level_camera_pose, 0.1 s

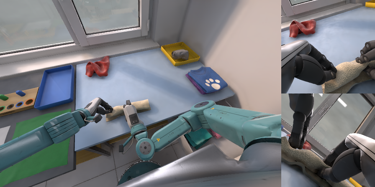R -74 462 246, -30 64 71, -18 -77 62, 6, tips 15 32 125, 21 51 126, 4 53 128. L -153 460 227, 47 87 15, 29 1 -96, 0, tips 15 -42 124, 22 -50 126, 4 -47 124. Base. Head -20 54. Camera 1203, 0 81 58, 100 0 0
R482616312470564571482423562006t500500500i500500500m500500500 L462615307547587515529501404000t500500500i500500500m500500500 B500500500 E500500

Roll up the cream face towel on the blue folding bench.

R482616312470564571482423562000t501518495i499491496m501491496 L462616307547587515529501404000t501489496i498508497m500502499
